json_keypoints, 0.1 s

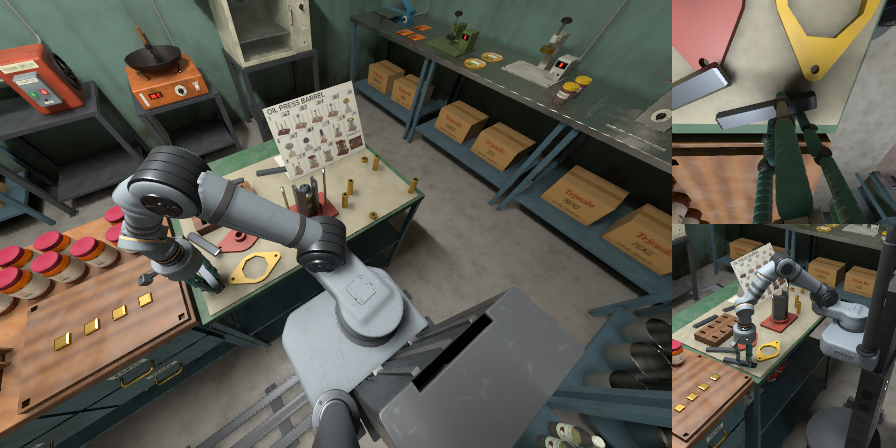R 444 339 28, 2 0 -100, -70 -71 -1, 42. Base. Camera -1 129 746, 46 -31 -83, -56 -83 0
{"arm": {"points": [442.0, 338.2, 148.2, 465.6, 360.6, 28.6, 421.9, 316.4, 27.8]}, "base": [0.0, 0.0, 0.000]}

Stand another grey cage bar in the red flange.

{"arm": {"points": [408.0, 337.6, 146.2, 430.8, 359.1, 26.6, 387.1, 318.1, 25.9]}, "base": [0.0, 0.1, 0.000]}
